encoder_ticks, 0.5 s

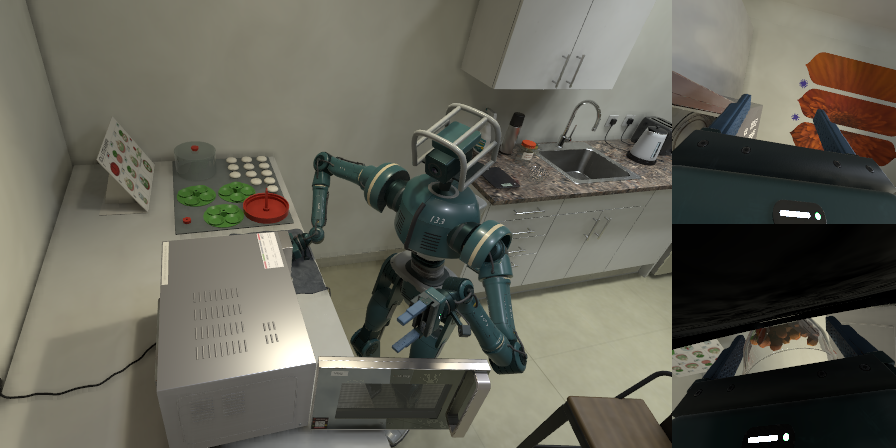R joints -4 82 -51 120 -37 -61 -56, 399 -446 926, 87 -33 -36, 35 94 -1, 110. L joints 42 44 -12 125 23 -70 122, 560 291 1309, 100 -2 -9, 9 -2 100, 88. Torso joints 483. Base. Camera 1153 611 2056, -59 -56 -59, -74 66 11
2004,2986,1472,3410,1622,1349,1412,110,2528,2551,1909,3470,2310,1249,3439,88,483,0,0,2048

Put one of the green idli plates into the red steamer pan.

1965,3021,1450,3469,1592,1289,1444,110,2528,2551,1909,3470,2310,1249,3439,88,483,0,0,2048
